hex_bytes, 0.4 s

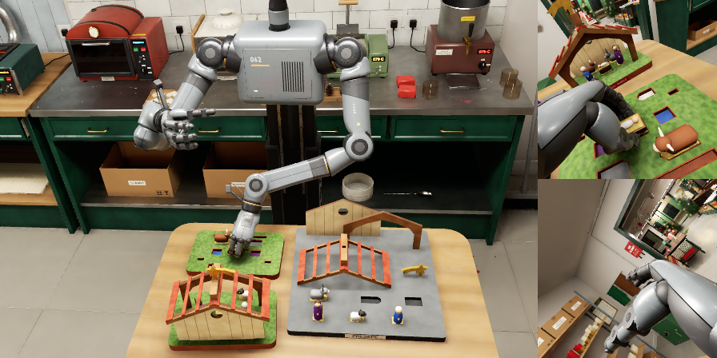R -210 649 1096, 94 -17 -29, -31 -13 -94, 96, tips 17 -13 122, 29 106 123, 6 107 125, -18 107 121. L -194 1207 1229, -27 96 4, 15 0 99, 25, tips 17 -22 124, 25 -64 124, 6 -64 125, -13 -42 57. Base. Camera 1251, -4 60 80, 100 7 0

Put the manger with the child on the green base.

8008008008008008000008008008008008008008008008008008008008008008008008008009B57F38EA81D80F75181180074281F800810819800800800
